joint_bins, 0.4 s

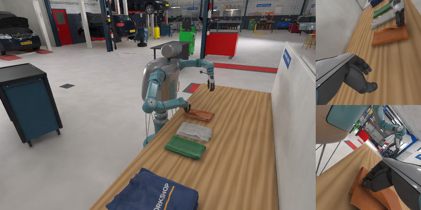R joints 31 67 -52 132 89 -37 -42, 322 -130 841, 4 30 -95, 15 94 31, 0, tips 14 38 125, 21 50 125, 2 49 124. L joints 88 60 -76 120 83 -67 7, 453 196 952, -8 11 -99, -60 79 14, 37, tips 15 -21 124, 21 -72 126, 4 -72 126. Torso joints 262. Base. Camera 704 -1514 1623, -39 80 -45, 90 43 -3

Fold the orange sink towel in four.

128 130 129 128 132 128 124 32 123 89 145 130 162 140 127 150 134 128 128 128 128 128 128 128 98 128 128 128 128 128 128 128 128 128 128 128 128 128
